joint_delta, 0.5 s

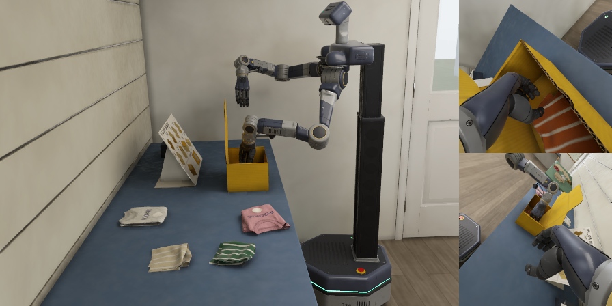R joints 29 84 -70 69 -72 86 124, 522 -71 298, 0 0 -100, -12 99 0, 45, tips 15 17 124, 21 76 126, 4 77 125, -13 77 121, -27 79 109. L joints 62 43 -67 79 -114 85 94, 479 288 59, 15 18 -97, -7 98 17, 26, tips 15 -26 124, 21 -67 125, 4 -67 125, -13 -68 121, -28 -70 109. Torso joints 636. Base. Camera 260 2282 728, 15 -95 -29, -99 -14 -4

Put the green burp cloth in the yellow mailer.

Rt500500500i500500500m500500500r500500500l500500500 L482585558501583600574509t500504500i500496500m500496500r501496500l500496500
